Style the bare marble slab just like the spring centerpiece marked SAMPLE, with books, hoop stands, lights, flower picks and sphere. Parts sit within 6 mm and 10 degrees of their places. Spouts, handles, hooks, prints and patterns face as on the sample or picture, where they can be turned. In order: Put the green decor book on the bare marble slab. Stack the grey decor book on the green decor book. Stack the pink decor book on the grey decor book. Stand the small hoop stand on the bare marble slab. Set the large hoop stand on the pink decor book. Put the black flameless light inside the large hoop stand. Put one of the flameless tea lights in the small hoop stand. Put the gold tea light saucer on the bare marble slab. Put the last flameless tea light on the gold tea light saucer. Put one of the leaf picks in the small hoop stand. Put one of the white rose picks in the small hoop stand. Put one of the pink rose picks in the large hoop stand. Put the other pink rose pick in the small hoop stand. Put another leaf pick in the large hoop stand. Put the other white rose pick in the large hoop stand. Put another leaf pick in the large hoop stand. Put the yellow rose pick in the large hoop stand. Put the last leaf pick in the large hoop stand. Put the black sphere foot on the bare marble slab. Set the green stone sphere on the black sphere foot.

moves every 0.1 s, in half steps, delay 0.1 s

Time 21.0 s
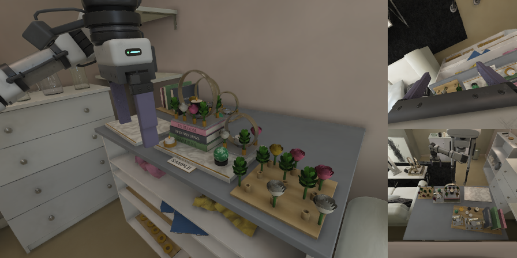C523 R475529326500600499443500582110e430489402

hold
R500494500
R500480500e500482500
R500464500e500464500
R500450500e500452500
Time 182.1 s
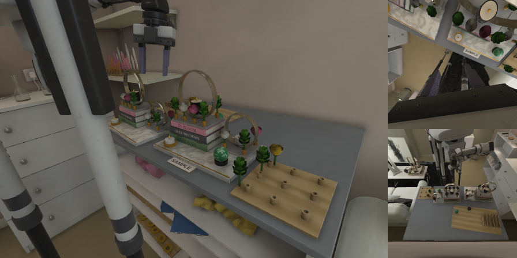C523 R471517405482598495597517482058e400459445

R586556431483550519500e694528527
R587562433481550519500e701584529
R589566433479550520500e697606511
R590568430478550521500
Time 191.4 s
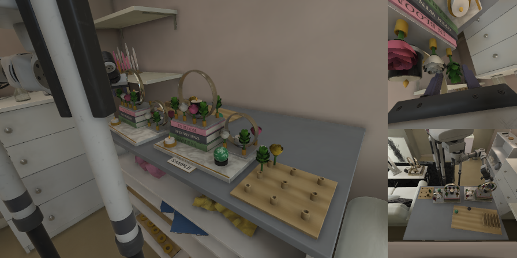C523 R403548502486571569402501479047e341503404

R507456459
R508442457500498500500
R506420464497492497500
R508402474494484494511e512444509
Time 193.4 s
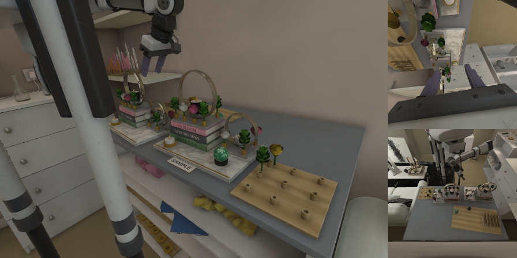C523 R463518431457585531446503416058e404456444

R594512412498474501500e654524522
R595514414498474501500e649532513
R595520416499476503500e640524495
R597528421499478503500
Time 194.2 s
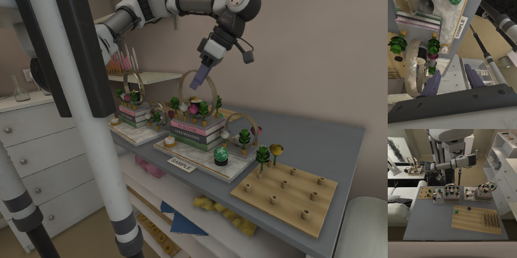C523 R502527397445582513476500403058e463464443

R604560453500492500500
R604566459500494500500e593544444
R603572466e585548440
R604574470e580558438
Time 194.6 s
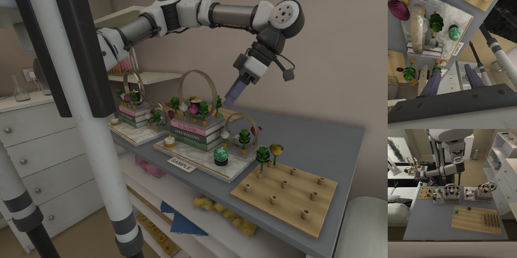C523 R524538387442581510482500402058e485473432

R603576472e576564433
R601578475e571548418
R594574478e563546414
R586564480
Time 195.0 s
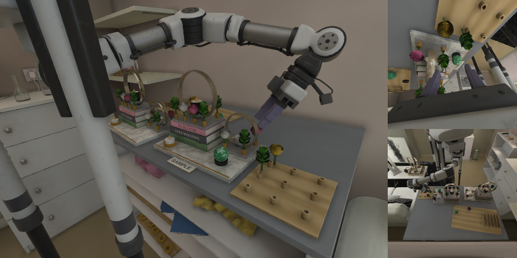C523 R544554380442581510482500402058e501485417

R565550486
R544536493
R523518498
R509506501
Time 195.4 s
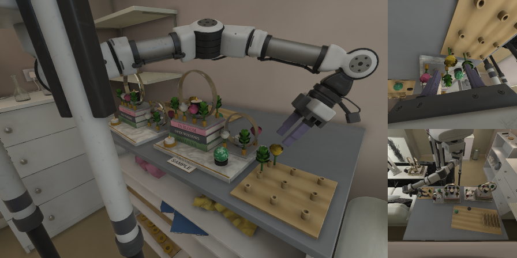C523 R558564376442581511482500402058e510495403

hold
hold
hold
R492512503
R485524505
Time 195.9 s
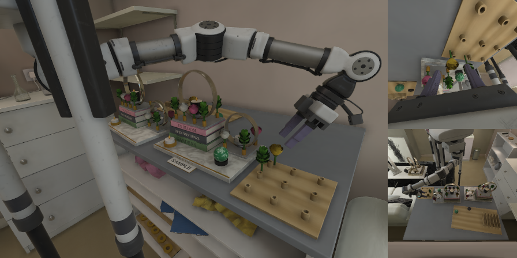C523 R559565376443581511482500402058e511495402

R481532507
R479532505500500500475
R480530505
R482524504
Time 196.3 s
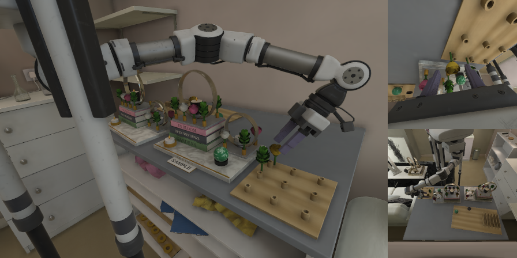C523 R556570377443582511482500402058e509497406

R490516501
hold
hold
R500500500
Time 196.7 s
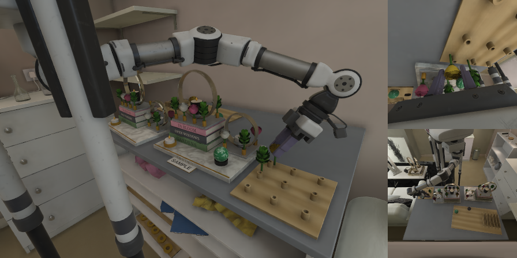C523 R553574378443582511482500402036e508498408

hold
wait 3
R500480500
R500456506
R496436531
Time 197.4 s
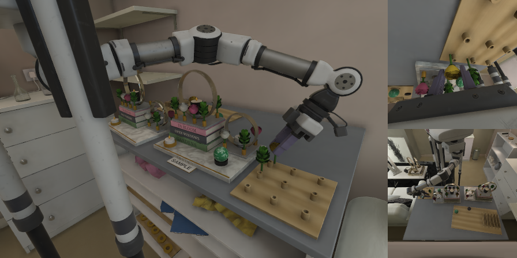C523 R553571378443582511482500402036e508497408

R490428561
R486422588500498500500
R486420598498496501500
R485420603e458450544
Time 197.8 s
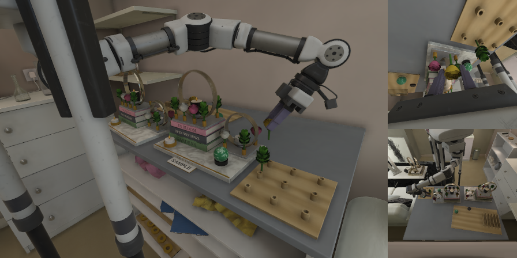C523 R551556392443582510483500402036e503488415

R484422605501498502500
R480424605503498501500
R473428605500498500500
R463434604500498500500
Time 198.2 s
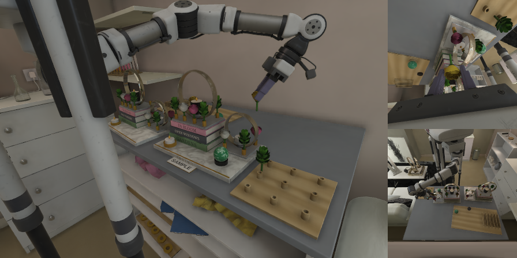C523 R548540413443582509485500401036e494478424

R452440604500496500500e443454537
R438450602e434450536
R427458600
R416470593501498502500
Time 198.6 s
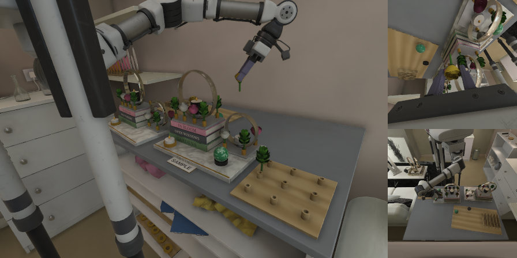C523 R537528435443582508487500401036e482469433

R408478588501496502500
R399490580
R393498576500498500500
R391504570500498500500
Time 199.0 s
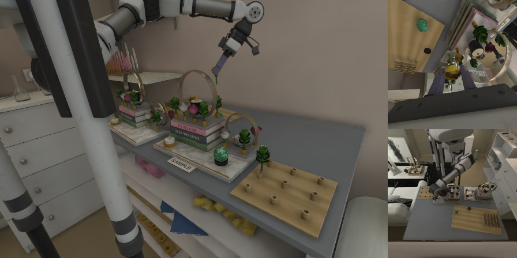C523 R517524453443582507488500401036e463462441

R391506570500496500500e397494532
R389506569e397498528
R389506569500498500500
R389506569500498500500e402506516
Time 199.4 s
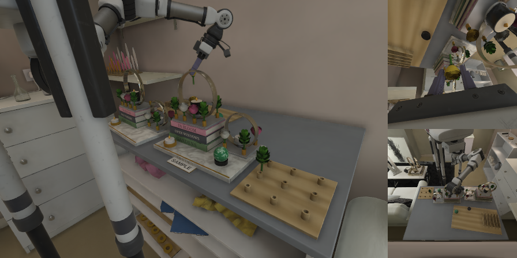C523 R493525468443582505490500400036e442459448

R389506569e403516515
R389508569501498502500e409510507
R390506568501496502500
R390506568
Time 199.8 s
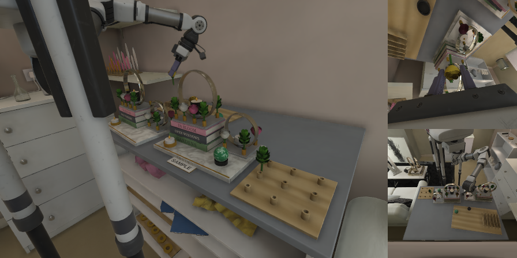C523 R470527482443582505492500400036e421461450

R389506569500498500500
R389508569500498500500
R389506569
R389506569502498499500
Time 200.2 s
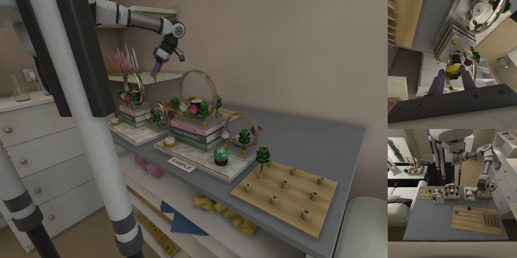C523 R446528497443582503494499400036e406461448

R390508568
R399520563500498500500
R415532553
R448548533501498502500
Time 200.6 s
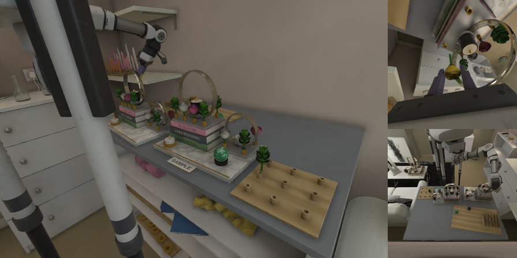C523 R424531511443582502495499400036e396464446

R479558514
R497558503
R502548499
R502528499
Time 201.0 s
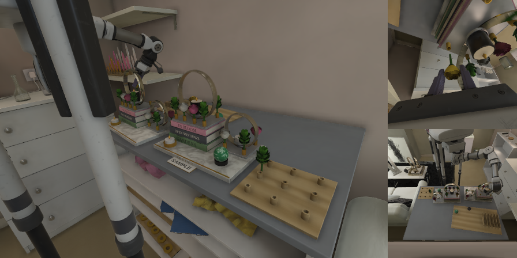C523 R419543514443582502496500400036e393470448

hold
hold
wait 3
R500504500
R500508500501500497500
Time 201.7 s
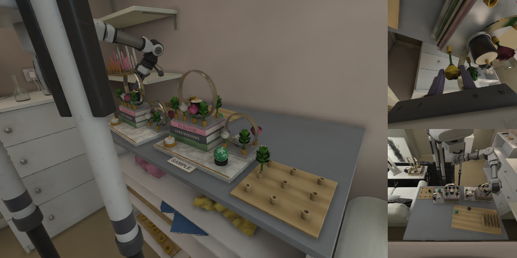C523 R420545513443582502496500400036e393472449

R500510500
R500510500
R500510500
R500510500
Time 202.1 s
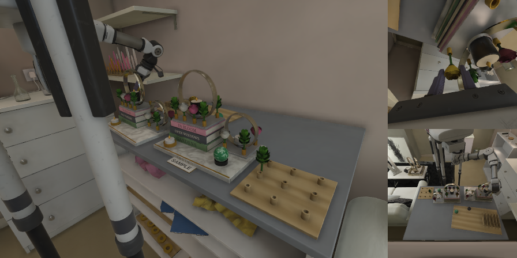C523 R420547513444582503496501400036e392472449

R500510500
R500512500
R500512500
R500510500
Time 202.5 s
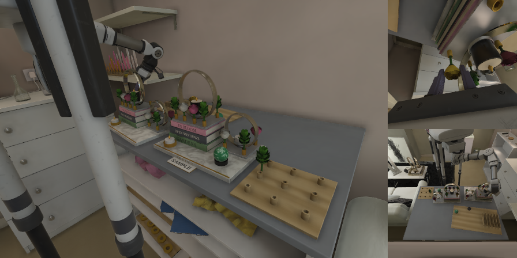C523 R420549513444583503496501400036e392474449

R500508500
R500508500500500500511
R500506500
hold
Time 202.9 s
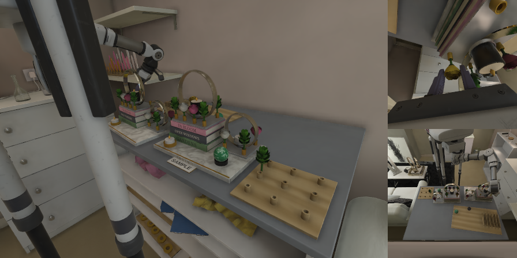C523 R420551513444583503496500400036e392475450

hold
hold
hold
hold
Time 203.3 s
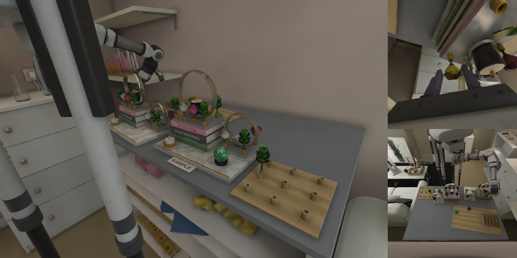C523 R420551513444583503496500400047e392475450

hold
hold
hold
hold
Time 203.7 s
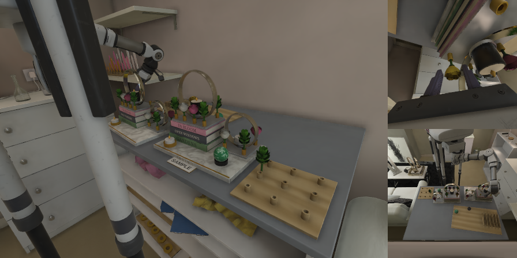C523 R420551513444583503496500400047e392475450

hold
R510484499
R525468498
R545454488
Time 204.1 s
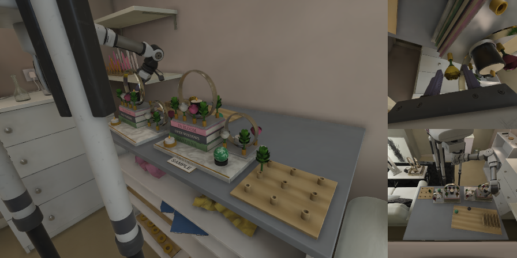C523 R420550513444583503496500400047e393474450

R563454476500500500511
R583466454
R594480435499498498500
R601488426499496496500
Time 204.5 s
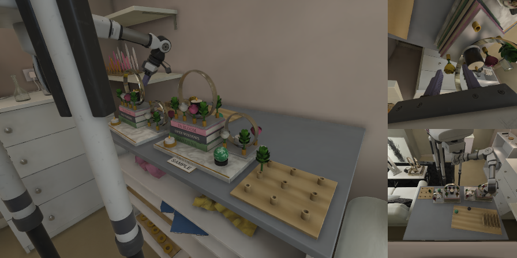C523 R433542508444583503496501400047e398470450

R601488426
R601488426501498497500
R601490424501498496500
R601490424
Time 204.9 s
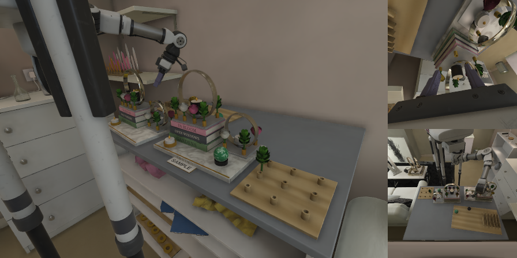C523 R454539493445584502497501400058e408467452

R601490426499498496500
R603490425
R603490425499498496500
R601490426499496496500
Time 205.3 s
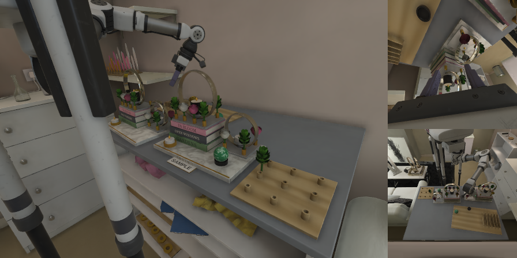C523 R475537477447585502499501400058e421467453

R601488426
R601488424499498498500
R601490426501498496500e586502487
R601490426501498496500e589502481
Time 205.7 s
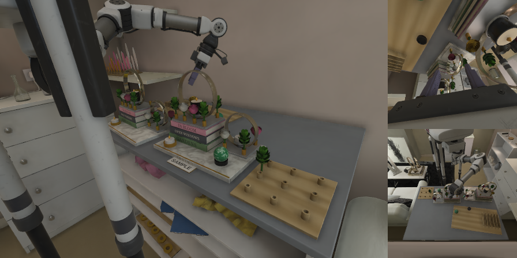C523 R497534461449586500501501400058e438468453

R601490424499498496500e591506476
R599492420499498496500
R594498418
R588504412501498496500
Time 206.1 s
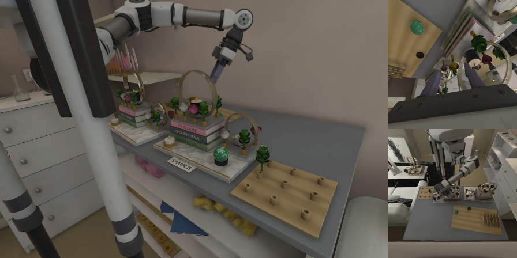C523 R518532445451587499502501400058e457469448

R581510406
R573516400499498496500
R563526395499498496500
R551534391501496496500
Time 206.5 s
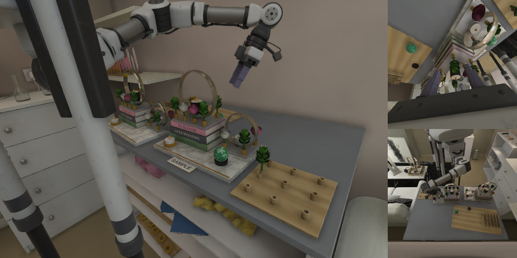C523 R535534426452588499504501400058e474473441

R541538388501496496500
R530544388499498496500
R521550386499498496500
R513554387499498496500
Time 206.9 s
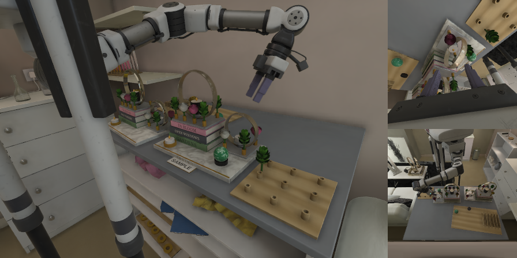C523 R544542402455589498506501400058e486477433

R508554389
R506552396499498496500
R505546407
R503534429499498498500
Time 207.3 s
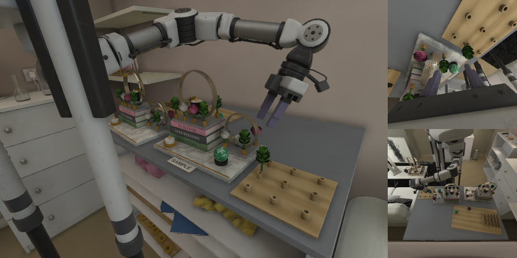C523 R546553379456590497507500400058e495483425

R502524453
R503512478
hold
R500500500
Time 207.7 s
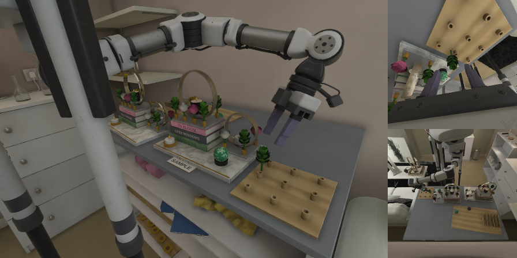C523 R547559368457590497508500400058e500486421

hold
R498502501
R494512500e497496503
R487524500
R485532499
